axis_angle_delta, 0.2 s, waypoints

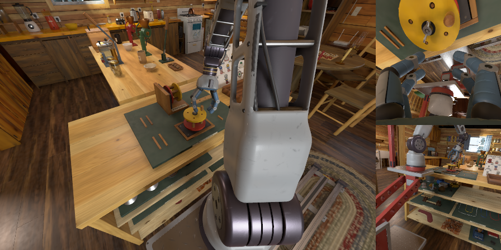R 659 -200 996, -22 31 -93, -46 -87 -18, 49, tips 19 -31 147, 18 34 147, -18 34 147, -18 -34 147. Base. Head -34 44. Camera 279 144 1385, 59 -40 -70, -56 -83 0

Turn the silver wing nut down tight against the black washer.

position: 1.9 -0.1 0.6; rotation: 0.06 -0.33 0.94 49.8; gripper: 1.7; thumb: 0.0 1.4 0.0; index: 0.0 -1.7 0.0; middle: 0.0 -1.6 0.0; ring: 0.0 1.7 0.0
base: 0.0 0.1 0.0
head: 1.1 0.2
